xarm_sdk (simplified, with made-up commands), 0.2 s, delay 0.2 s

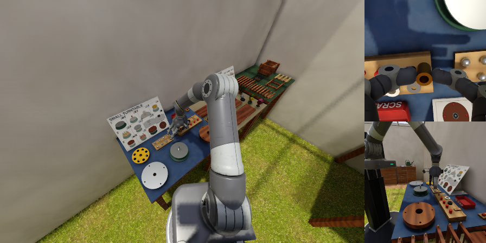R 626 112 895, 1 0 -100, -43 90 0, 17, tips 0 -23 157, 30 100 174, 0 17 160, -30 100 174. Base. Camera 18 150 1703, 66 -6 -75, -9 -100 0
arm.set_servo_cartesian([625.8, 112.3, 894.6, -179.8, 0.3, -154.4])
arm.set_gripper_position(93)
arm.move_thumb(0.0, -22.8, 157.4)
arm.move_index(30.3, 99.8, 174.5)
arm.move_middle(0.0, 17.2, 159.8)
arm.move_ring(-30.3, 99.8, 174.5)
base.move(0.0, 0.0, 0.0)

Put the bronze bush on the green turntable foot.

arm.set_servo_cartesian([583.1, 117.6, 909.4, -179.9, 0.1, -138.2])
arm.set_gripper_position(10)
arm.move_thumb(0.0, -19.2, 155.4)
arm.move_index(30.3, 97.8, 175.8)
arm.move_middle(0.0, 9.7, 156.5)
arm.move_ring(-30.3, 97.8, 175.8)
